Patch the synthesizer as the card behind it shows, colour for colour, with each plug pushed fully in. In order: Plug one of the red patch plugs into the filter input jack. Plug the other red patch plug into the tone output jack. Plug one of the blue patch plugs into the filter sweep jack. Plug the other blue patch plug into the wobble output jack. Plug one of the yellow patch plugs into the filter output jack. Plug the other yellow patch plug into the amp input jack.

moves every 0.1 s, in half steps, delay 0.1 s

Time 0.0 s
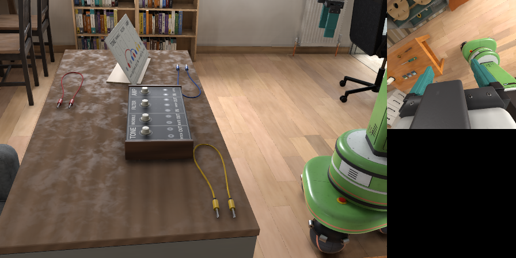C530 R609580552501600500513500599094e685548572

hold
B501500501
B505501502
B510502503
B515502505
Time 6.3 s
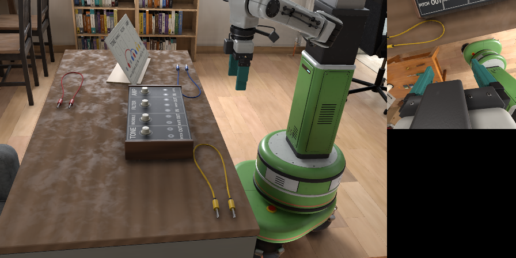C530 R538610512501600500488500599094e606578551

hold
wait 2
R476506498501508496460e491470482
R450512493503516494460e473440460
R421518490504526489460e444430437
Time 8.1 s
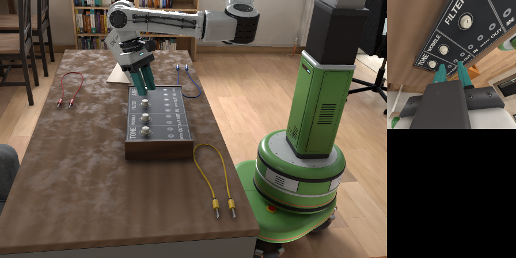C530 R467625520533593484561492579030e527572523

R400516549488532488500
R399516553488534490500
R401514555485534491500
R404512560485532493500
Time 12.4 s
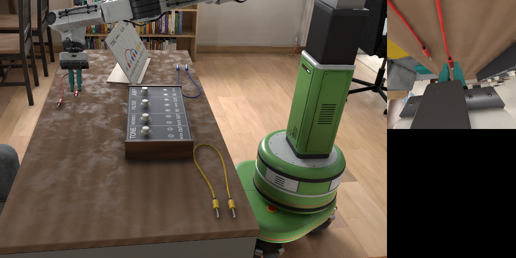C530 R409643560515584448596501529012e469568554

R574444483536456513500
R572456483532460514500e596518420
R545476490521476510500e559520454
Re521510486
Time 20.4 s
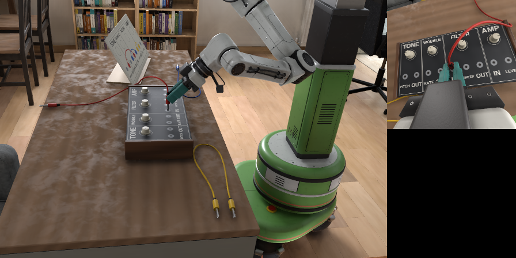C530 R488636531432573492489500599013e599618572

R500508500
R500516500
R500520500
R500520500
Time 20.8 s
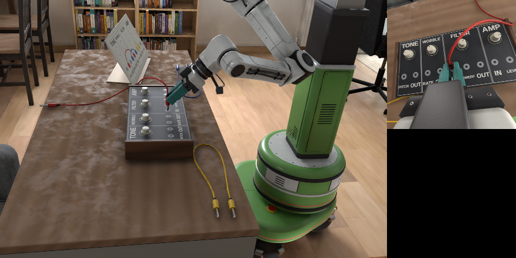C530 R488638531432572492489500599013e599619573

R500520500
R500520500
R500524500
R500526500
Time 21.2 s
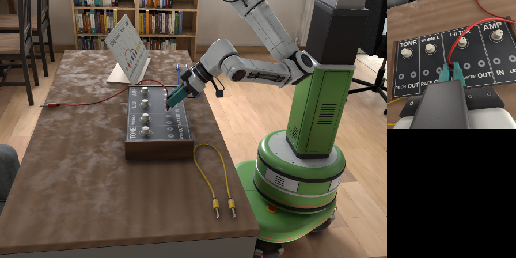C530 R488640531431572492489500599013e599620575

R500522500
R500518500
R500514500
hold
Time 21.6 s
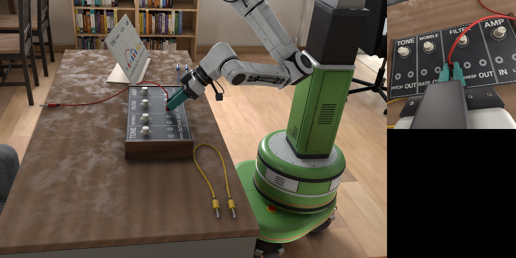C530 R488643531431571492489500599013e599621576

hold
R500506500
R500500500
R500498500
hold
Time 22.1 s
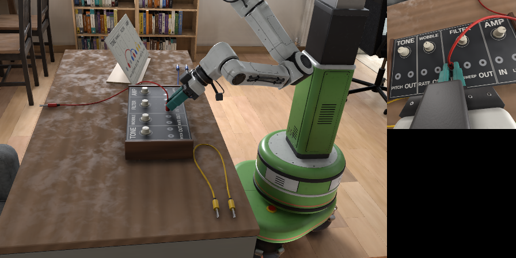C530 R488642531431572492489500599013e599621575

hold
R500498500500500500517
hold
hold
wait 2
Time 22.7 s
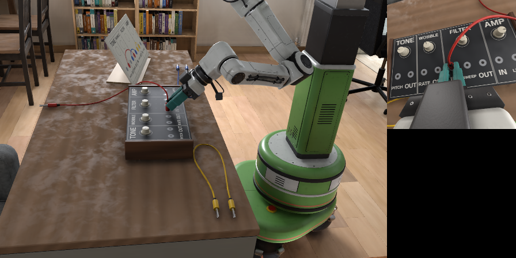C530 R488642531432573492489500599015e599620575

hold
hold
hold
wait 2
R513476504502504490500
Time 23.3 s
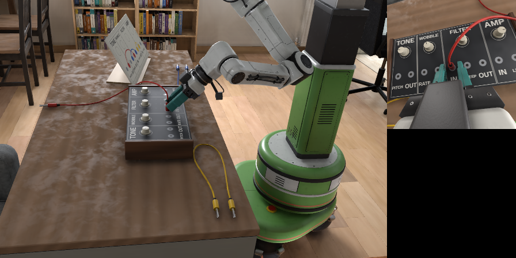C530 R488642531432573492489500599030e599620575

R525454509502510480500
R518448513501524474500
R501458518499540469500
R482474519498548469500
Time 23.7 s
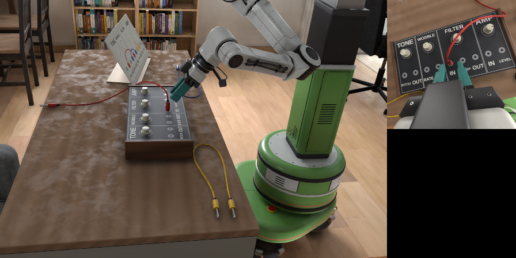C530 R492633534446584503506500600030e598607559

R468488519495550473500e441428398
R458500517494552475500
R454504516492554476500
R450506515489554480500
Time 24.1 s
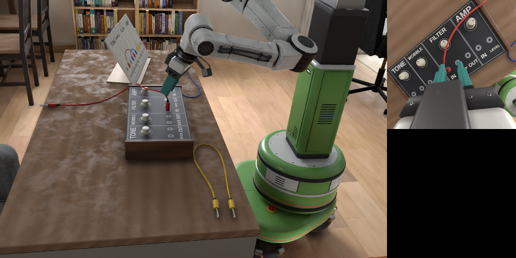C530 R484632538467593516543500590030e583593539

R446508517489554482500
R445508514487554483500
R443506514484554485500
R443506514482554487500e399458463
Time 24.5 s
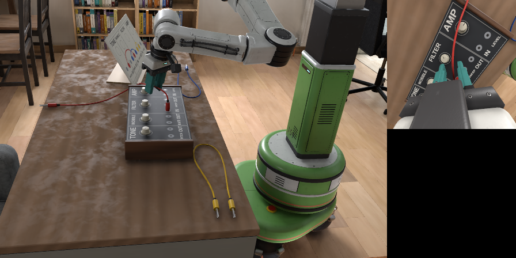C530 R472633541486598516575500566030e562585527

R441506514482552489500
R439504511479552490500
R435502511479554492500
R433502510479554494500
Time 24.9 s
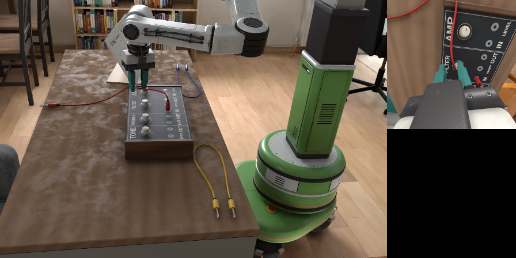C530 R459634543499600504595500531030e540578523

R433502510478552496500
R431502512478554498500e414468505
R429502511478554500500e421482510
R426502513477554504500
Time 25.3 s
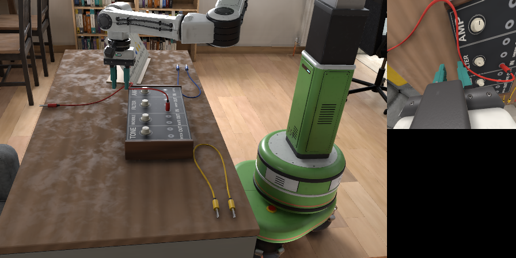C530 R444635546500599488600499491030e522572524

R426502513479554506500e438498515
R425502511478552508500e451500513
R425506513480552511500
R424508515479554513500
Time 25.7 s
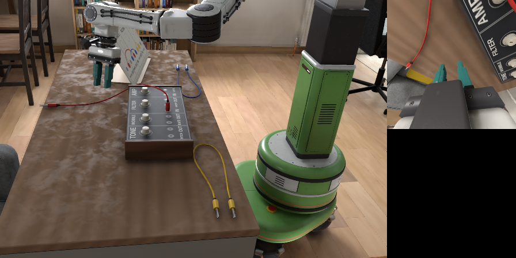C530 R428636548487596476589500453030e510572527

R426508513481554513500
R426510513483554515500
R426514513485554518500
R426518515487554518500
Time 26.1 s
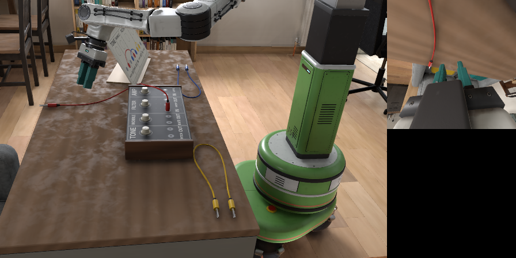C530 R411638551467590473563500422030e504572529

R428520515488554520500
R430524516492554521500
R434528514494552521500e497512504
R447526513494542519500e495506503
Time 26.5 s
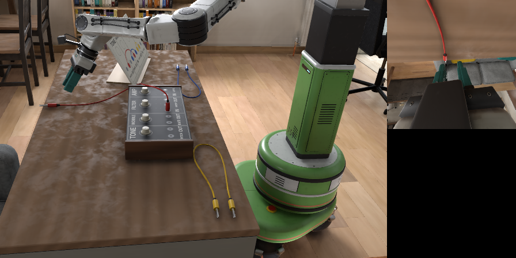C530 R396644555446583484528500404030e502576531

R464520508497530514500
R483512505501516508500
R494504501501506504500
hold
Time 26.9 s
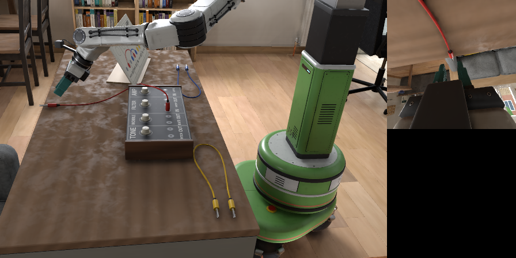C530 R391646556439579491514500401030e501578532

hold
R496510499
R490520498500498500500
R484534497
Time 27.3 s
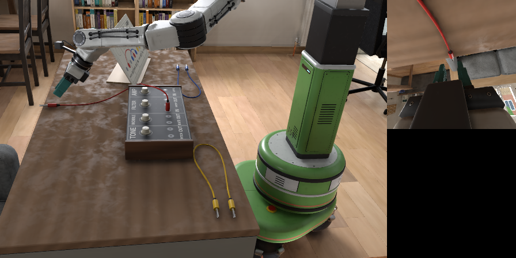C530 R390649556439579491514500401030e500579532

R481538494500498500500
R483538495
R486532497
R490524498
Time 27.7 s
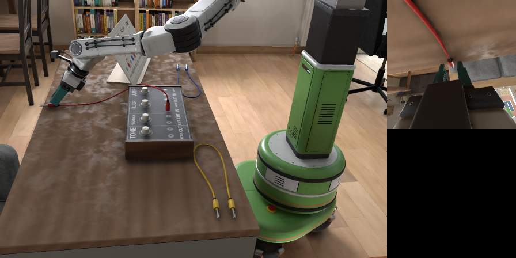C530 R386657555439579491515500401030e497584536

R494518499
hold
hold
R500502500500498500470
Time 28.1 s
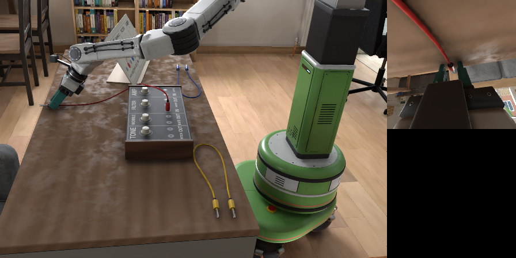C530 R386659555439579491515500401030e496585536

hold
hold
hold
hold
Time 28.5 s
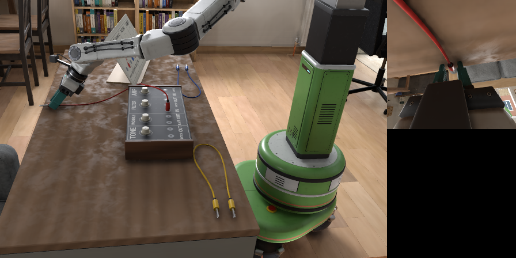C530 R386659554439579490516500401023e496585536

hold
hold
hold
R500498502
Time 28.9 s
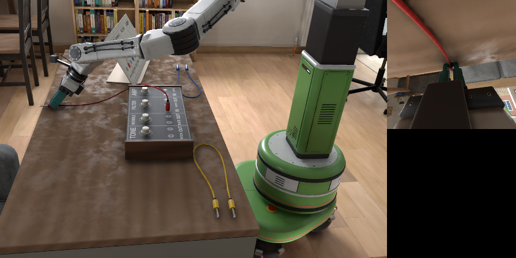C530 R386659554439579490516500401013e496585536

R506476499503492492500
R516452493504480487500
R527434485506466481500
R540432481506456477500
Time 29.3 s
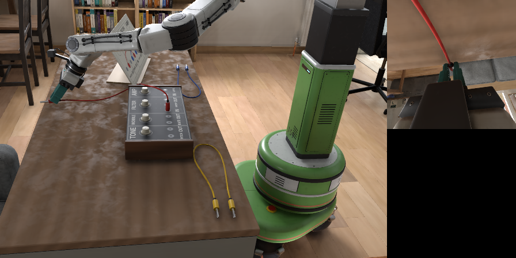C530 R389651553448584485529501404013e495579535

R549434476511450475500
R553442475513448476500
R555448476515448476500e501480496
R557450478516448479500e503488496
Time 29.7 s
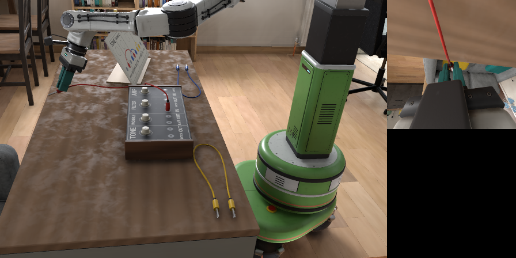C530 R400638548470593477562501422013e495571534

R559456476518448481500e516492491
R562460475517448483500e520498489
R566468473519448485500e527504487
R568472474523448488500e536500482
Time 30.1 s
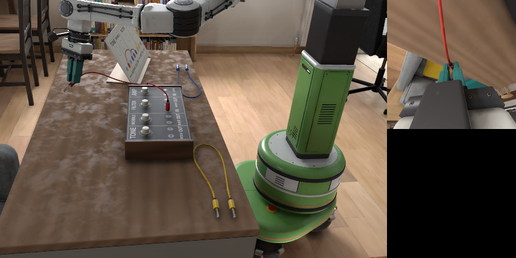C530 R413629543489598482587500450013e499570531

R570474472522448490500
R570476472522448492500
R570480472523448494500
R570482472525448496500
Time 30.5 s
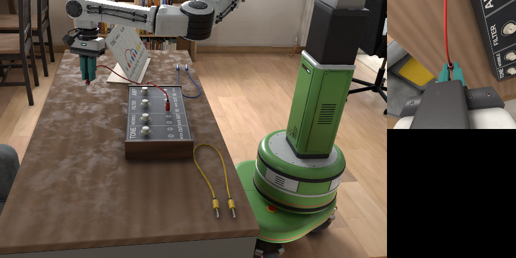C530 R427624537499600497599501487013e510572527

R572484472525448498500
R572486471524448500500e580520484
R571488468524448504500e586520487
R571490468523450506500
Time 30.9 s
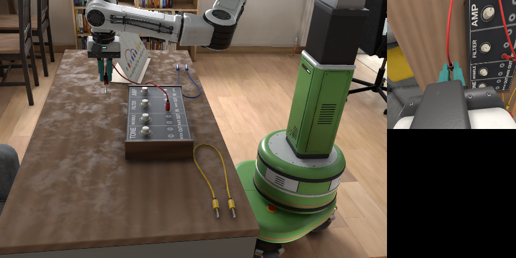C530 R443621530496599514597500526013e527576524

R571490468521450508500
R571490466521448510500
R569492466520448512500
R570494464520450514500
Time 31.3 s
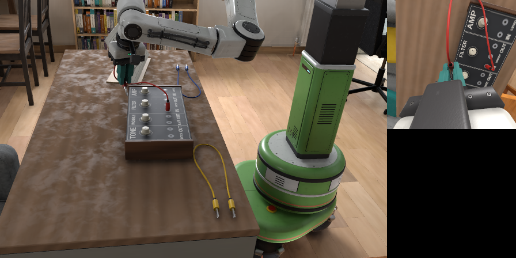C530 R458620523481595525580500560013e547585525

R570496464518450515500e599540528
R568498464515450517500e597542536
R566500463515450519500e591548545
R564504463513450521500e580558553
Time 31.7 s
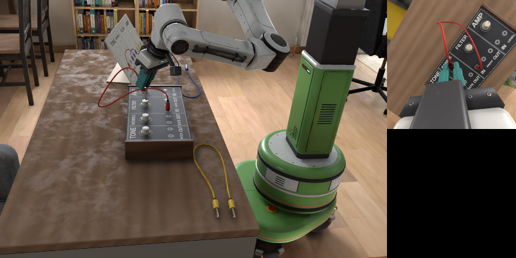C530 R472619515459588525552500585013e568594532

R562506462510450522500e571572566
R560510462509450526500e562574572
R557518464507450528500
R551524465503452527500
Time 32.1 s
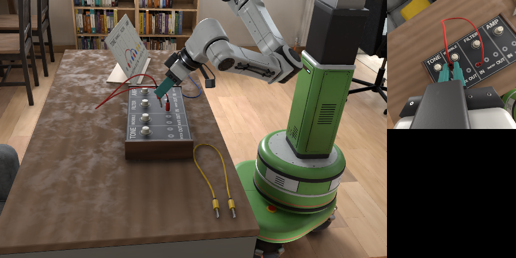C530 R485622507437577511517500599013e582610548

R540532471502460525500
R529536477500466522500
R517534487499476518500
R507528493499486514500
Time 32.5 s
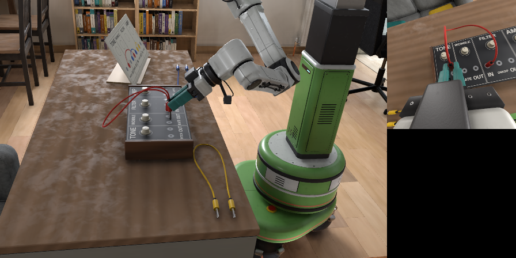C530 R491629502424565493491500600013e584624564

R503518496499492508500
hold
hold
hold
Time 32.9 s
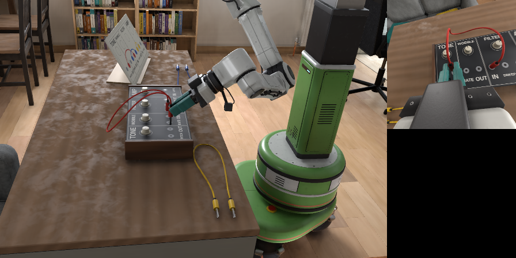C530 R492631501422562490488500599013e583628568

hold
hold
hold
hold
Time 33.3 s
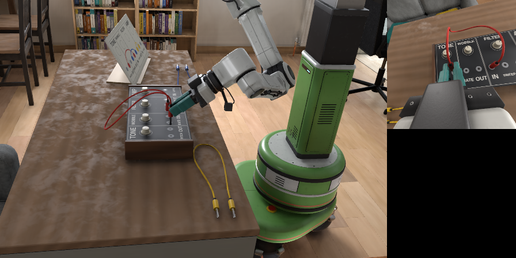C530 R492631502422562490488500599013e583628568

hold
hold
R500508500
R498516500
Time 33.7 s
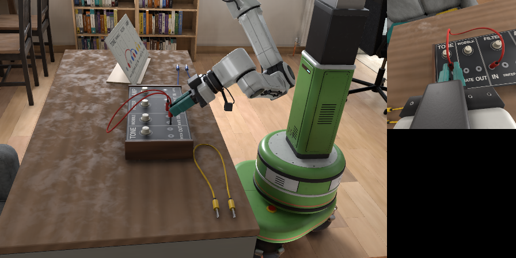C530 R492632501422562490488500599013e583628568

R498520502e499504506
R500520502
R500512500
R500504500
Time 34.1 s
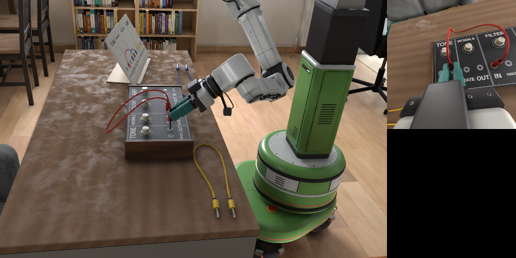C530 R491635502422562490488500599013e583629569

hold
hold
R500500500
hold
